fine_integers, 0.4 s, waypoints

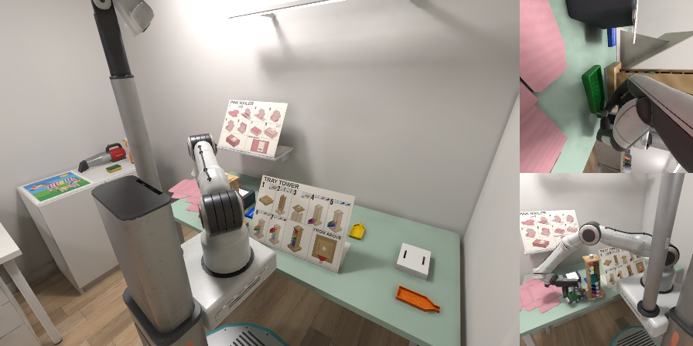R 261 406 817, -70 -25 -67, 33 -94 1, 4, tips 25 48 155, 26 82 157, 9 64 89, -14 60 80, -31 59 73. Base. Camera -308 -504 1561, 66 62 -42, 66 -75 -5
26116,40571,81653,27060,4572,-12041,394,2463,4768,15450,2605,8234,15658,909,6351,8921,-1442,6034,7966,-3123,5943,7250,0,0,0

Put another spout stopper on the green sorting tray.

26154,40601,81395,27071,4570,-12048,827,2429,4452,15442,2529,8528,15665,910,6292,8953,-1444,5930,7968,-3066,5937,7260,-5,10,0
